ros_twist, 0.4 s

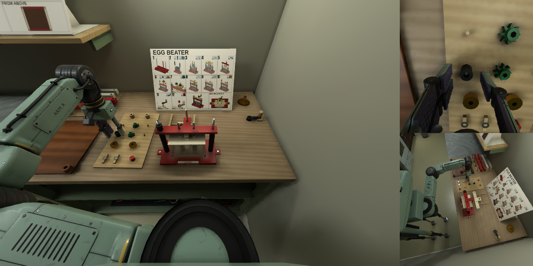R 631 373 40, 0 0 -100, 1 -100 0, 44. Base. Head 0 48. Camera 235 0 474, 67 0 -74, 0 -100 0

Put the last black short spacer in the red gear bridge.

twist: {linear: {x: 0.000, y: -0.001, z: -0.020}, angular: {x: 0.00, y: 0.00, z: 0.00}}
gripper: {position: 0.044}
cmd_vel: {linear: {x: 0.000, y: 0.000}, angular: {z: 0.000}}
head: {pan: 0.00, tilt: 0.00}
